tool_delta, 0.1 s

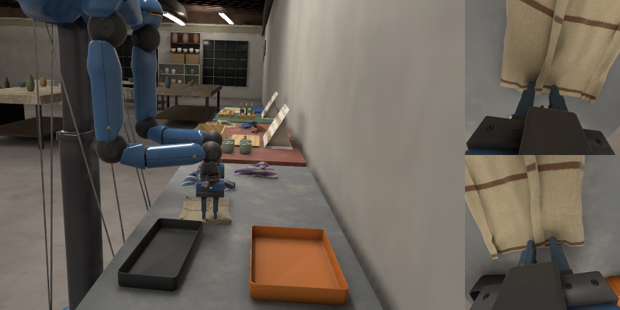R -62 515 1310, 0 100 0, 100 0 5, 28. L -66 515 1537, 0 100 0, -100 0 -5, 29. Base. Camera 1342, 1 22 98, 100 -4 0

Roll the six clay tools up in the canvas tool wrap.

R500487480500500501503 L501513480500500501503 B500500500
